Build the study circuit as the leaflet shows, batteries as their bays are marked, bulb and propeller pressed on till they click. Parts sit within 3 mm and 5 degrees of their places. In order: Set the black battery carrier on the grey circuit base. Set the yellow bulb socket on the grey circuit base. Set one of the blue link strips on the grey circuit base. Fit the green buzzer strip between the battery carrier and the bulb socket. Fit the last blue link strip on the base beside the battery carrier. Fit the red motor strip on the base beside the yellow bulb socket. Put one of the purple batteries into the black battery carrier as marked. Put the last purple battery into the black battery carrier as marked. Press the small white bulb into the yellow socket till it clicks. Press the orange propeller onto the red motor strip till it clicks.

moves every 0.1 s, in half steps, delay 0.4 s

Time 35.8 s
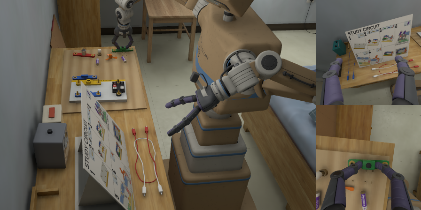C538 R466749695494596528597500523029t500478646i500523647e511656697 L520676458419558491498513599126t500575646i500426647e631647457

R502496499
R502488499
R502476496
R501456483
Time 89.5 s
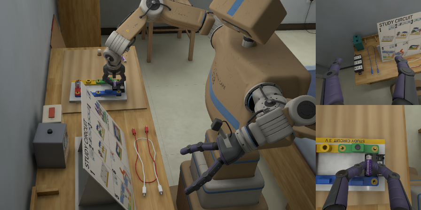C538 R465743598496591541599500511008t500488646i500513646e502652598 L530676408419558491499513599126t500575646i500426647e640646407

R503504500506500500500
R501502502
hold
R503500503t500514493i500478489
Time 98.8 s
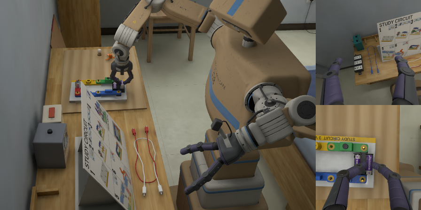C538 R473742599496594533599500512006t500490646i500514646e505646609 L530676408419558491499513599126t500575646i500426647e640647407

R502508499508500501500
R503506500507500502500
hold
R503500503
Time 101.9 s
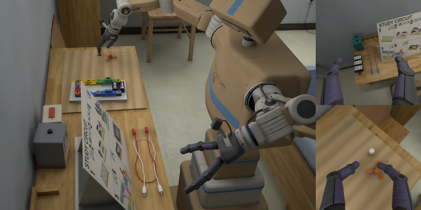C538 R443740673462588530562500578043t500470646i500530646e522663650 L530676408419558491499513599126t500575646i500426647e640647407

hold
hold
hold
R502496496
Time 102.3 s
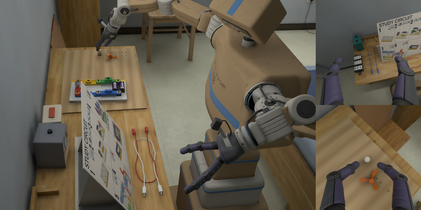C538 R441742678460587529558500581043t500470646i500530646e521665649 L530676408419558491499513599126t500575646i500426647e640647407

R503496495
hold
hold
hold
R491508505t500505500i500496500
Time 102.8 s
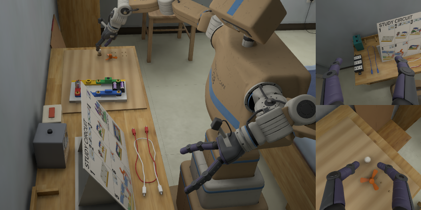C538 R441742678459587529558500581043t500470646i500530646e521665649 L530676408419558491499513599126t500575646i500426647e640647407

R482520513
R483524511t500505500i500496500
R490520506t500505500i500496500
R497510503t500505500i500496500
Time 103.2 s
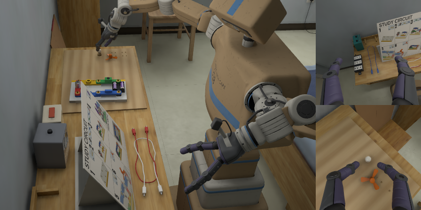C538 R441742677459587529558500581043t500470646i500530646e521665650 L530676408419558491499513599126t500575646i500426647e640647407

Rt500505500i500496500
R503498500t500505500i500496500
Rt500505500i500496500
Rt500505500i500496500
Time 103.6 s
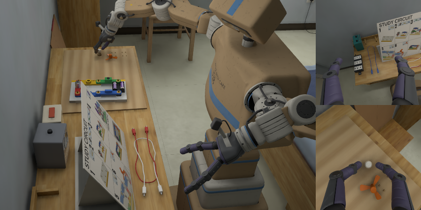C538 R437747680460587529558500581032t500477646i500525646e516669644 L530676408419558491499513599126t500575646i500426647e640647407

Rt500505500i500496500
Rt500505500i500496500
Rt500501500i500496500
Rt500510495i500485494
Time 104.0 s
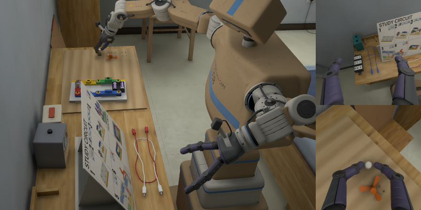C538 R437748680459587529558500581022t500482646i500521646e516670644 L530676408419558491499513599126t500575646i500426647e640647407

Rt500521489i500470485
Rt500529483i500461475
hold
Ri500461476
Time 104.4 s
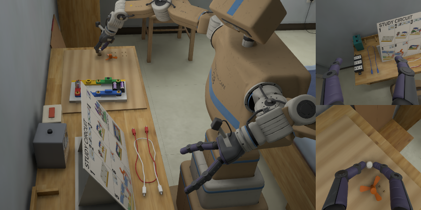C538 R437748680459587529558500581016t500485647i500518647e516670644 L530676408419558491499513599126t500575646i500426647e640647407

hold
R506496500
hold
R504496502
hold
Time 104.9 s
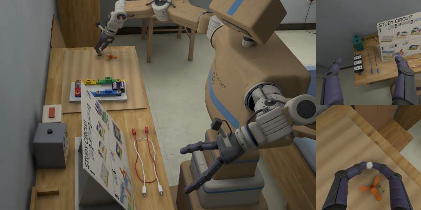C538 R437748680459587529558500581012t500488645i500516645e516670644 L530676408419558491499513599126t500575646i500426647e640647407

hold
R504492502
R504486502
R504482499
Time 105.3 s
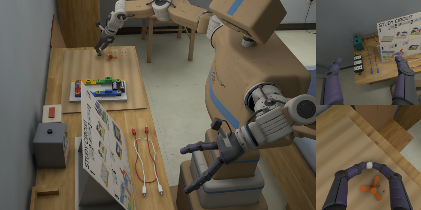C538 R437748680459587529558500581012t500488645i500516645e516670644 L530676408419558491499513599126t500575646i500426647e640647407

R504480499
R502480499
R500478494
R500466466500494500500
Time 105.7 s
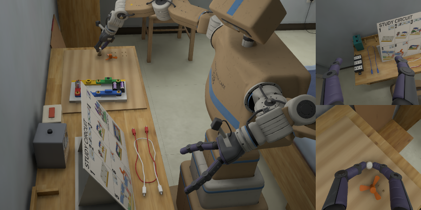C538 R437746680459587529558500581012t500488645i500516645e516669644 L530676408419558491499513599126t500575646i500426647e640647407

R500456432500486500500
R500456403500480500500
R498460383500478500500
R499468378500478500500
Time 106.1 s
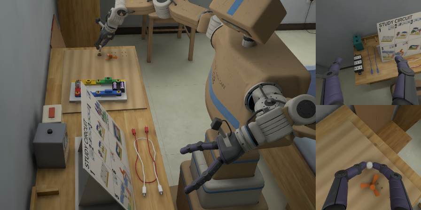C538 R437742679459587529558500582012t500488645i500516645e517667645 L530676408419558491499513599126t500575646i500426647e640647407

R499474375499478498500
R498480374499478498500
R498484374499478498500
R498490376499478498500
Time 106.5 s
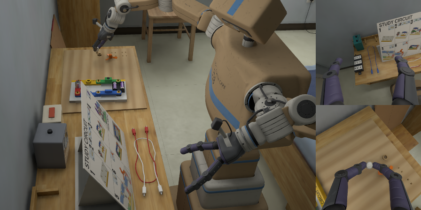C538 R437734657455586523545500589012t500488645i500516645e520661648 L530676408419558491499513599126t500575646i500426647e640647407

R499498378500478500500
R499508388498478501500
R499518406497482500500e475500458
R501526442499488498500
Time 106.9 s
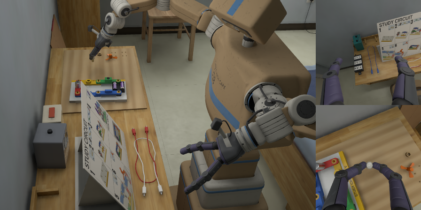C538 R436730630452587515530499595012t500488645i500516645e517657643 L530676408419558491499513599126t500575646i500426647e640647407

R500528469500492500500
R501518489
hold
hold
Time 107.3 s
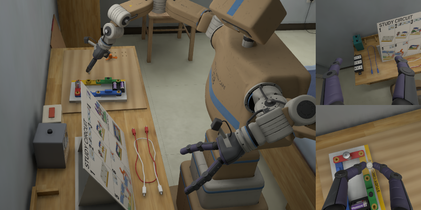C538 R435732609451587509517500599012t500488645i500516645e511657634 L530676408419558491499513599126t500575646i500426647e640647407

R503498503
hold
R501502502498500501500
R500506503
R501508504497500500500
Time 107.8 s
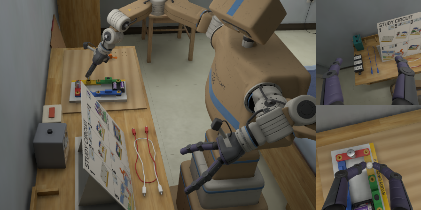C538 R435737605451587507514500599012t500488645i500516645e509658632 L530676408419558491499513599126t500575646i500426647e640647407

R503508503
R501506502
R501506502
R503506500
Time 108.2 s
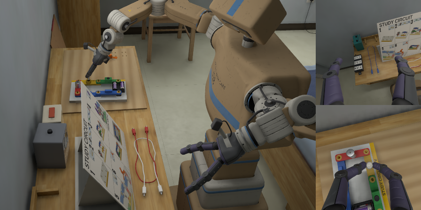C538 R435738605450587507514500599012t500488645i500516645e509659632 L530676408419558491499513599126t500575646i500426647e640647407

R503506500
R503506500
R501506502
hold
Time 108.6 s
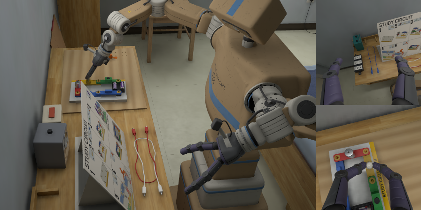C538 R434740605451587506514501599012t500488645i500516645e509660632 L530676408419558491499513599126t500575646i500426647e640647407

hold
R503498500
hold
R503500500
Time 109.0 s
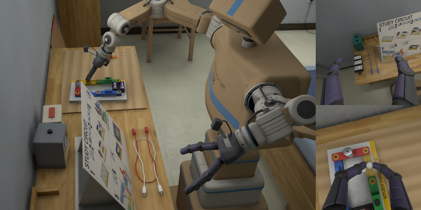C538 R435741605451587506514501599012t500488645i500516645e509661632 L530676408419558491499513599126t500575646i500426647e640647407

R501506502
R501512502
R503516500
R504520502
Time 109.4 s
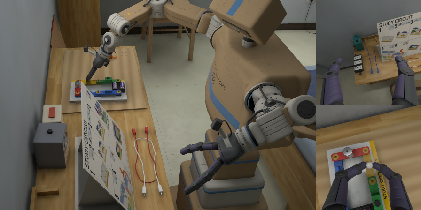C538 R435742605451587506514501599012t500488645i500516645e509661632 L530676408419558491499513599126t500575646i500426647e640647407

R503522503
R503522503
hold
hold
